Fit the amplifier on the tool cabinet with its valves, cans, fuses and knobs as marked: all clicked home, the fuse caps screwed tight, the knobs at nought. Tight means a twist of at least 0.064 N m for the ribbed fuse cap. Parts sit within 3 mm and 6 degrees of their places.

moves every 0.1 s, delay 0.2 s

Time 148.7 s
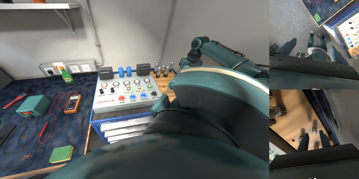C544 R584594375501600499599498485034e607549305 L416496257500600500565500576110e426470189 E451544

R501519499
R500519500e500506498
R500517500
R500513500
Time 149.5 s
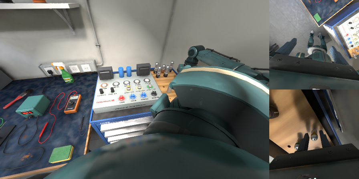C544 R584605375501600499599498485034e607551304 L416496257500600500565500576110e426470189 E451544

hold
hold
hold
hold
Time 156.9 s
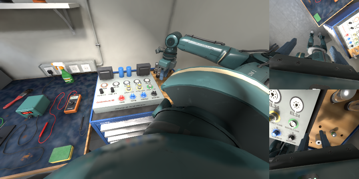C544 R546588366502600499569500573035e602540317 L416496257500600500565500576110e426470189 E451544

R535510509500489500500e505503488
R522508506500494499500
R510504504
R503502501
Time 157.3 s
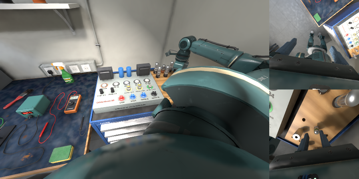C544 R566593371501600499550501587035e606541308 L416496257500600500565500576110e426470189 E451544

hold
hold
R500507500
R500515500
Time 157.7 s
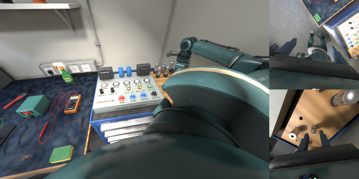C544 R569595372502600499548500588035e607542308 L416496257500600500565500576110e426470189 E451544

R500519500
R500519500
R499516499
R499513499
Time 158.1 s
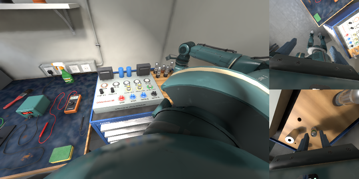C544 R569600372502600499548500588035e607541308 L416496257500600500565500576110e426470189 E451544

R500507500
hold
hold
R500500500500500500465
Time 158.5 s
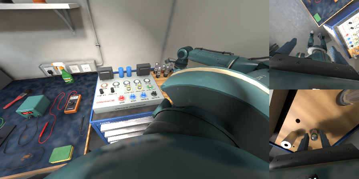C544 R569606372502600499548500588035e607541308 L416496257500600500565500576110e426470189 E451544

hold
hold
hold
hold
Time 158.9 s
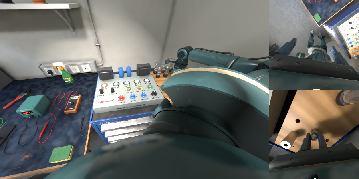C544 R569606372502600499548500588020e607541308 L416496257500600500565500576110e426470189 E451544

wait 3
R499490500
R497480499500501500500
R489473496500505500500e499501502
R479471493500512500500e498502505
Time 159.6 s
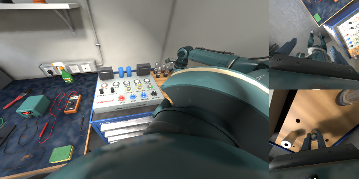C544 R568604372502600499548500588018e606541308 L416496257500600500565500576110e426470189 E451544

R464475490500520500500e495500512
R452480487499525500500e492499519
R446485485499528500500e488500525
R446489484500529501500
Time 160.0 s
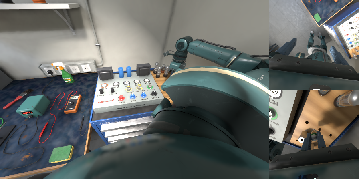C544 R559592369502600500563499578018e605541310 L416496257500600500565500576110e426470189 E451544

R450493485500528501500
R456497486499525500500
R467501490500517500500
R478502494500510501500
